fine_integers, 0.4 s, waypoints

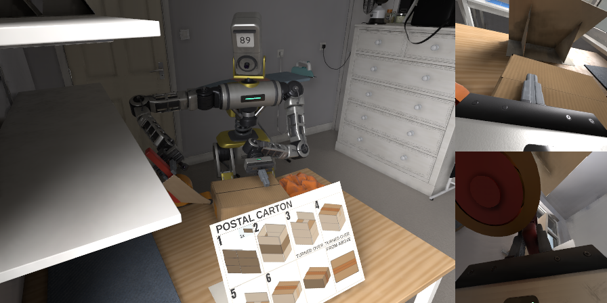R 525 -414 992, 100 2 -2, -1 83 56, 22. L 490 -53 880, 95 4 -32, 5 -100 4, 0. Base. Camera 1409 -388 1495, -88 18 -44, 21 98 -2
52528,-41383,99174,4538,15460,4824,2185,49039,-5279,87967,25447,1017,18337,0,0,0,0

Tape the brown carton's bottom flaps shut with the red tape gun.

52441,-40939,99393,4087,15395,4779,22,49017,-5194,87674,25549,1019,18245,0,-1,1,1
